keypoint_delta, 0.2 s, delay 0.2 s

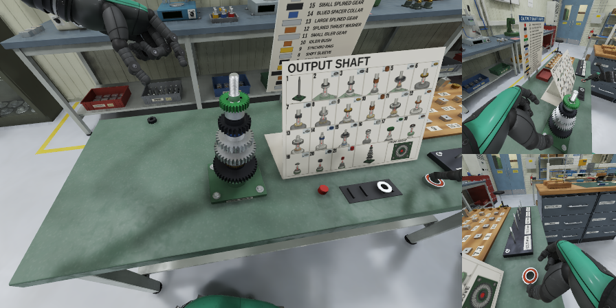R 534 378 241, 15 79 59, 97 0 -25, 34, tips 15 13 124, 15 80 125, 6 43 74, -10 40 66, -21 39 60. L -123 130 323, 50 79 -37, -59 -1 -81, 47, tips 15 -4 124, 15 -89 125, 7 -44 75, -10 -40 66, -22 -39 59. Base. Camera 431, -2 75 66, 100 3 0

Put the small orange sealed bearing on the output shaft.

R529499497450499489462499522t500500500i500501500m500500500r500500500l500500500 L500500500503500504497500496t500500500i500500500m500500500r500500500l500500500 B500500500
